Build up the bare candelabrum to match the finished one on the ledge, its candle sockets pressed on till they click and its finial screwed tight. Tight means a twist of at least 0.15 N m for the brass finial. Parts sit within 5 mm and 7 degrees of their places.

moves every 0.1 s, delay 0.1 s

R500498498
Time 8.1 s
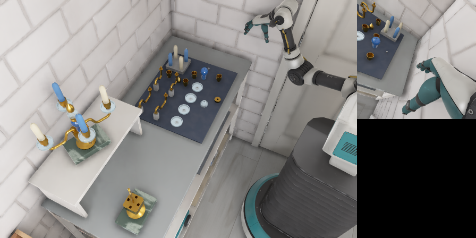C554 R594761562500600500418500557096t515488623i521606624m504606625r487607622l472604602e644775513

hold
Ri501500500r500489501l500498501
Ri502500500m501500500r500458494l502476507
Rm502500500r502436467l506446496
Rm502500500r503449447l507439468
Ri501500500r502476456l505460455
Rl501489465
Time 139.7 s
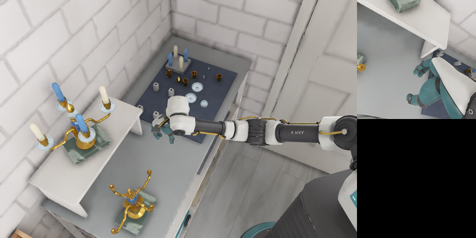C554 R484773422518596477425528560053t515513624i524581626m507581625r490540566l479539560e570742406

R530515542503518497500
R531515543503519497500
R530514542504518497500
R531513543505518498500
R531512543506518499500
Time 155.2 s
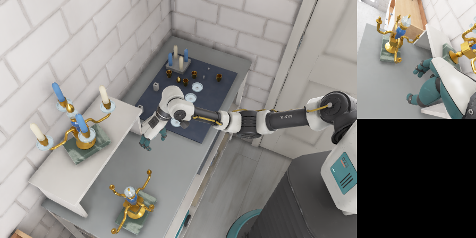C554 R473766411503600503417504445052t515513624i524581625m506580625r490540566l479539560e564746422

B508442464
B508442464
B508441464
B508441464
B508443465
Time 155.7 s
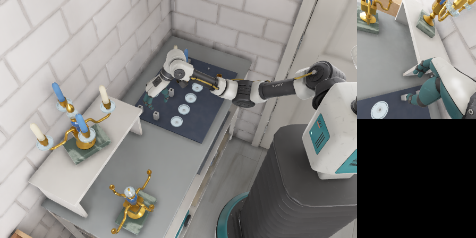C554 R475766466503600502410504457052t515513624i524581625m506580625r490540566l479539560e566746460

B507446467
B507450469
B507454472
B506458475
B505464478
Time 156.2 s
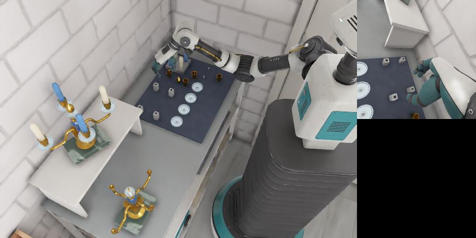C554 R482766512503600502405504468052t515513624i524581625m506580625r490540566l479539560e571746494

B504471482
B504478486
B503485490
B501492495
hold
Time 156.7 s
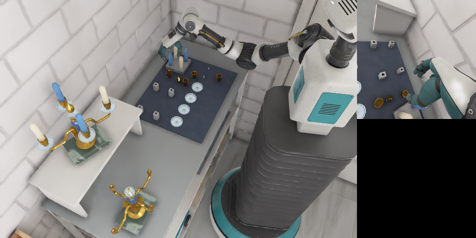C554 R488766535503600501403504475052t515513624i524581625m506580625r490540566l479539560e576747511

hold
hold
hold
hold
R503509501500498500500t500505500i500495500m500495500
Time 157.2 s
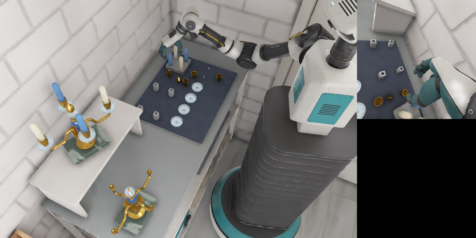C554 R488766535503600502403504475052t515513624i524581625m506580625r490540566l479539560e576746512

R506520500500495501500
R509531500499493501500t500505500i500495500
R511538501499492501500t500504500i500498500
R513542502499492502500t500499500
R514544503500493502500t500504500i500497500m500497500r500500499
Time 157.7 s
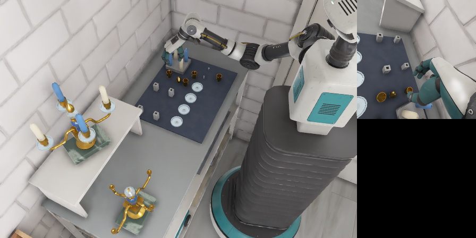C554 R491779536502600501406503466042t515519624i524575625m506575625r490540566l479539560e581749513

R512539503500495502500t500499500i500499500m500499500r500501500
R509532501500496502500
R505521500t500499500i500501500m500501500
R503513499
R501505498
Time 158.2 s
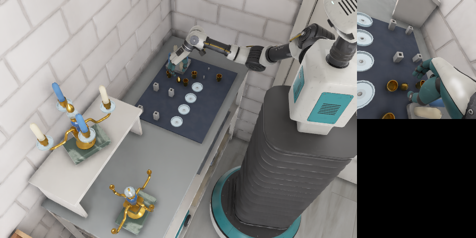C554 R496797538500600500409500458040t515519624i524574625m506574625r490541566l479539560e588753514

Rr500499500
R501498499500500500500
hold
R501499499
R501505499
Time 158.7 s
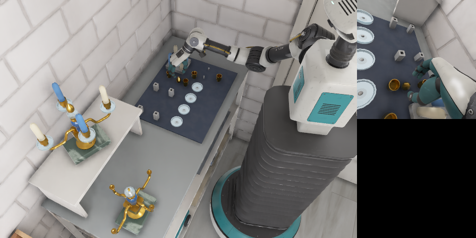C554 R496800538500600500409500458040t515519624i524574625m506575625r490540566l479539560e588753513

R501513498
R501521498500500499500
R501524498
R501518499
R501510499
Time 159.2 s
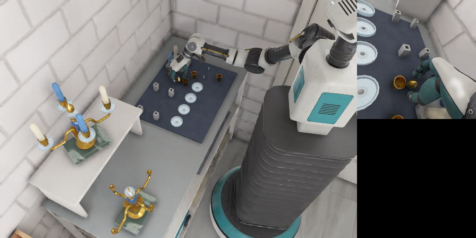C554 R497810537501600500409501458040t515519624i524575625m506575625r490540566l479539560e586754511

R501503499
hold
hold
hold
Rt500505500i500495500m500495500
hold
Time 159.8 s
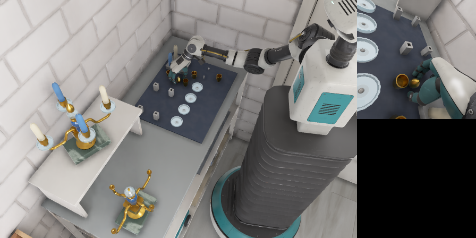C554 R497812537500600500409500458040t515519624i524574625m506575625r490540566l479539560e586754510

Rt500505500i500495500m500495500
Rt500505500i500495500m500495500
Rt500504500i500495500m500495500
Rt500504500i500495500m500495500
Rt500505500i500494500m500495500
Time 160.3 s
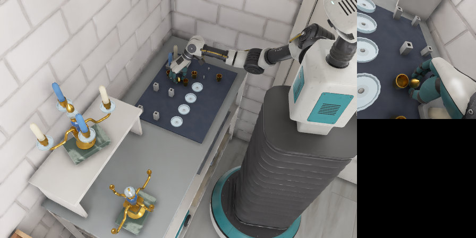C554 R497812537500600500409500458024t515527625i524566626m506566625r490540566l479539560e586754510

Rt500505500i500499500m500495500
Rt499500500m500497500
Rt500504499i499497499m500498499
Rt501508497i499494498m500497498r500500497l500500498
Rt500506498i499496499m500498498l501500497
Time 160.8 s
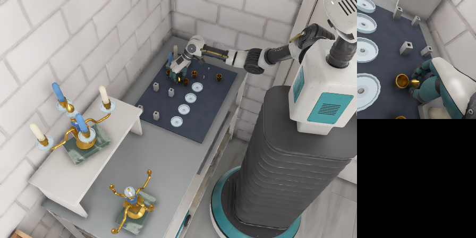C554 R497812537500600500409500458020t515529625i524564626m506563626r490540566l479539559e586754510

R501497499t500506498i500496499r500500497
R501490499t500507498m500497499r500500497l501501497
R501481499t501508498i499495499r500500497
R501470498r500500497l500500498
R501461497r500500497l500500498
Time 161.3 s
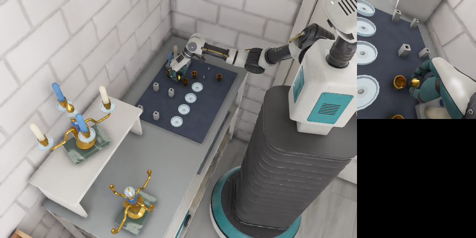C554 R497807537500600500409500458018t515530624i524564626m506563625r490540561l479540555e586754511

R500453494t501509498i499494498m500496498l500500498
R499450492501501499500t502510498r500501498l500501498
R498448490501502498500i499493498m500495498r500501498
R496448489501502498500l500501499
R495450489501503499500m500496499r499501499l500501499
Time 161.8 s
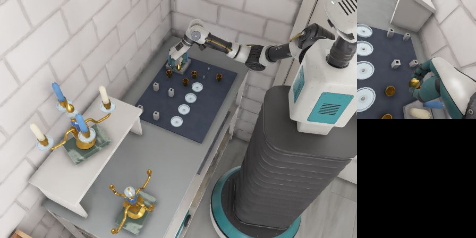C554 R496783534502600502409502459018t515530624i524563625m506562625r490540558l479540552e587752514

R493453489501503499500
R493461491501503499500
R493470493501503499500t501511497r500501499l500501499
R496483496
hold
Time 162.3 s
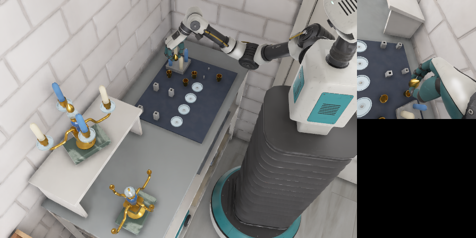C554 R492764530503600503407504465018t516530624i524563625m506562625r490542556l478542551e579748513

hold
hold
hold
B500502501
B500509506
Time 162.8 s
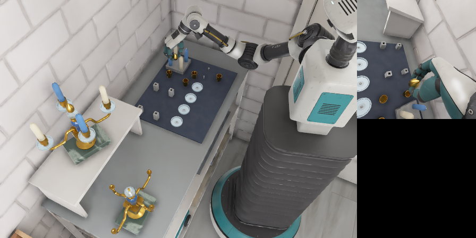C554 R492763531504600503407505465018t515530624i524563626m506562625r490542556l478542551e578748513

B499519512
B499529518
B499539524
B498547529
B497555535
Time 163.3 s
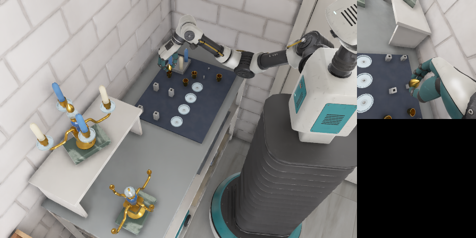C554 R484763508503600504409504459018t515530624i524563626m506562625r490542556l478542551e572748498

B497560538
B497563540
B496565541
B496568543
B496566542
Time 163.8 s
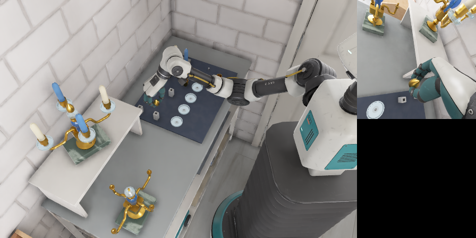C554 R471764455503600504416505446018t515530624i524563626m506562625r490542556l478542551e561748459

B496564541
B497560538
B497555535
B498548530
B498539525
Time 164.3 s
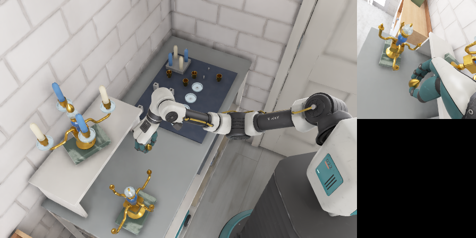C554 R467763401502600505425505435018t515530624i524563626m506562625r490542556l478542551e554748418

B499531520
B499521514
B500511507
R501499501499500500500
hold
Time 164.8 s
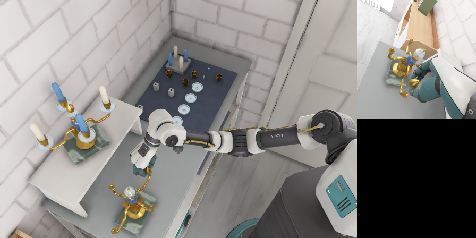C554 R467763380502600505428505430018t515530624i524563626m506562625r490542556l478542551e553748399

R501498501
hold
hold
hold
hold
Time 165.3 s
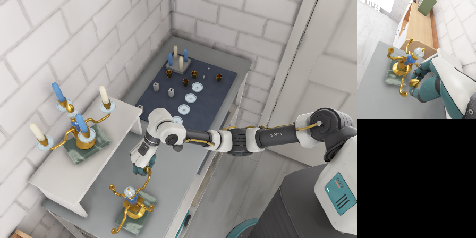C554 R467763381502600504428504430018t515530624i524563626m506562625r490542556l478542551e553748399

hold
hold
hold
R495490492500503500500
R489482485499507501500
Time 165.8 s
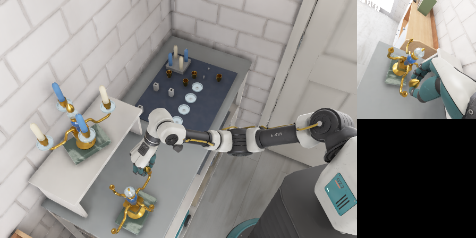C554 R467763381502600504428504431018t515530624i524563626m506562625r490542556l478542551e553748399

R482473476498511501500
R480468472498513501500
R480463467498514502500
R482464467498514502500
R486474470498512502500
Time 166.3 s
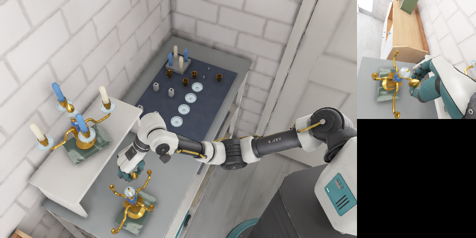C554 R456749368501600500415500448018t515530624i524563626m506562625r490542556l478542551e544742384

R491487476499509502500
R496500487500505501500
R499507496
R501506500
hold
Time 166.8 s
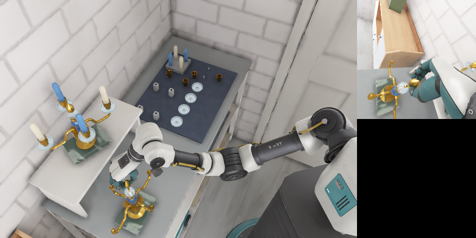C554 R452746360499600499409499458018t515530624i524563626m506562625r490542556l478542551e542738373

hold
hold
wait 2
R502499499
R502501498
R502503497
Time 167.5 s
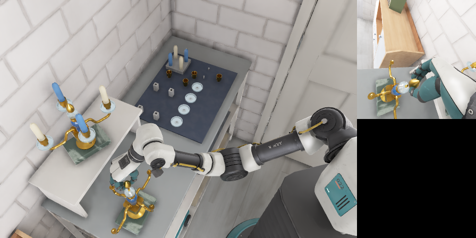C554 R452747360499600499410498457018t515530624i524563626m506562625r490542556l478542551e542739373

R502503497
R502504498
R502504499
R501504499
R501504499
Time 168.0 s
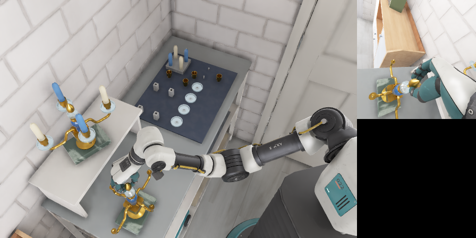C554 R453750359499600499410498457018t515530624i524563626m506562625r490542556l478542551e543741372

R502504499
R502502499
R501500499
R501500499
R501501499
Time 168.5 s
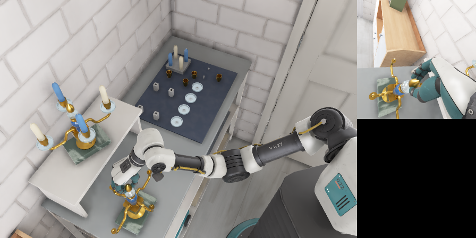C554 R453753359499600499410498457018t515530624i524563626m506562625r490542556l478542551e544742372

R502501500
R502501500
R502501499
R501501499
R501500499
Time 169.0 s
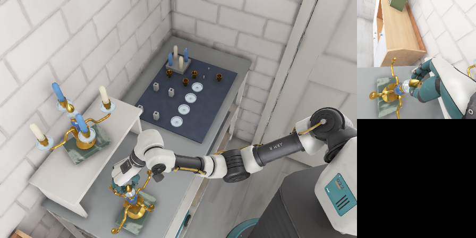C554 R453754359499600499410498457018t515530624i524563626m506562625r490542556l478542551e544742373

hold
hold
R502499499500518500500
R502499499499536500500
R502499498499543499500
R501499499500543499500
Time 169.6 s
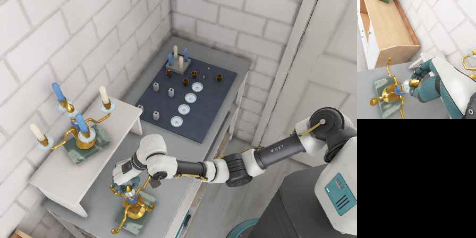C554 R453755359499600498402498482017t515530624i524563626m506562625r490542556l478542551e547744368

R501499499500543499500
R501498499500544499500
R501499499500544499500
R501499499501544499500
R501498499500544499500
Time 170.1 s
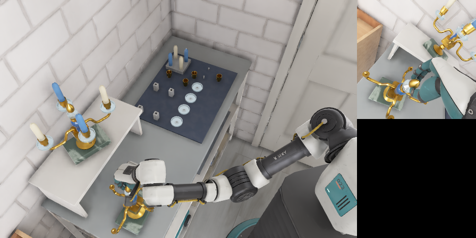C554 R453755359499600497417500556017t514530624i524563625m506562625r490542556l478542551e546739354

R501498499500542499500
R501498499500538499500
R501498499500532499500
R501498499500528500500t504511497r500501500
R502498500500518500500
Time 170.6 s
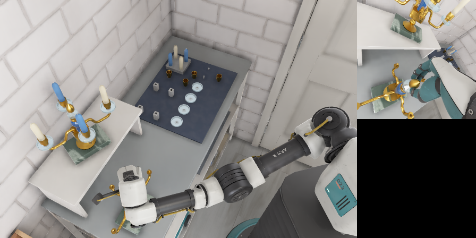C554 R453755359499600498474501597017t513530624i524563625m506562625r490542556l478542551e538722349

hold
hold
hold
Rt502505499i499497499m500498499
R502499499501499499500t499500500i500499500m500500501
R502499499501498499500t500498500i500502500m500502500
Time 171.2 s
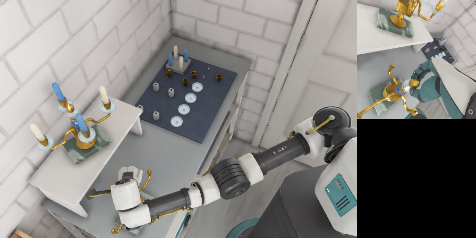C554 R453755359499600499489501599018t514529624i524563625m506562625r490543556l478542551e535715349

R502498499500496499500t500496500i500504500m500505500
R502498499497488499500t501494500i500507500m500508500r500499502l500499501
R502498500494479498500t501496500i500506500m500507500r500499504l501497503
R502499501493473498500m500504500l500499504
R501498502492467497500i500501500m500501500r500499506l500499503
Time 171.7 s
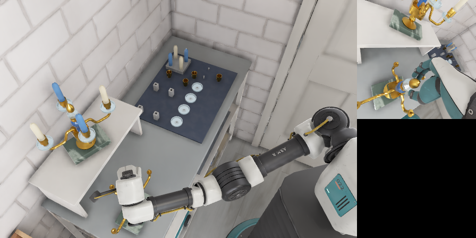C554 R453755359503600494467506594032t515523624i524570625m506570625r490542559l478540553e537721350

R499498501490458494500l501499505
R498497500490451491500r500499505
R498498499492447489500r500500502l501500504
R498498498494446488500r500500502l500500502
R498498497496446486500
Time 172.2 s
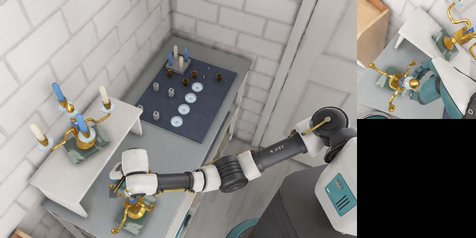C554 R453755359526596490412528538032t515523624i524571625m506571625r490541565l479539559e538728359

R499497496498447488500
R501497495500447494500
R503498495500447499500
R505498496500446501500
R505497497500447501500
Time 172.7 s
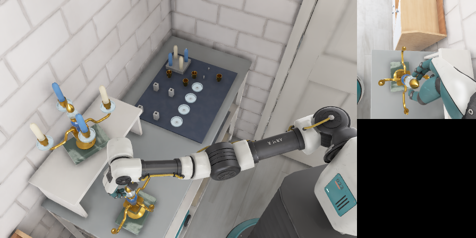C554 R452754358535591522423541451032t515523624i524571625m506571625r490541566l479539559e531714363

R505498497500447500500
R504498498500457500500
R504498498499477500500
R503498499
hold
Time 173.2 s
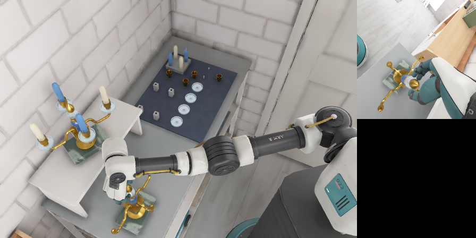C554 R453754358513591539473541413032t515523624i524571625m506571625r490541566l479539559e529705362

hold
R503497500501501501500t500505500i500494500m500495500
R503497500501502501500
Rt500505500i500494500m500495500
R503498499500505500500t500504500i500494500m500499500
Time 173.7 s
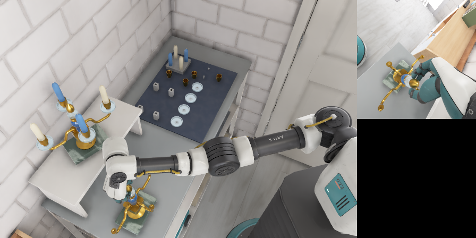C554 R453754358512591539471541413024t515527624i524566626m506567626r490541566l479539560e529706363

R501498501500522500500t500504500i500499500
R500498502500541500500t500501499i499498499m500498499
R499498503500551500500t501506498i499497498m500495498r500500499l500500499
R499499503500554500500t501509497i499493498m499492497r500500497l501500497
R500498504500555500500t501510497m499492497
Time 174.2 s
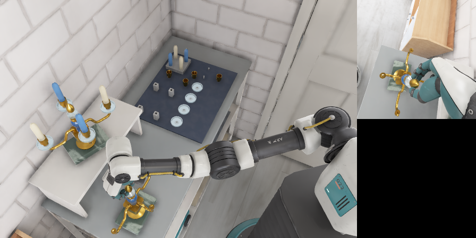C554 R452754358532591524427541445021t515530624i524564625m507567625r490541566l479539559e530713363

R501498504500554500500r500500497l501501497
R502498504501555500500t501510497i498493498m500493498r500500497l501500497
R503498504501555500500
R504498504500555500500r500500497l500500498
R505498504500555500500
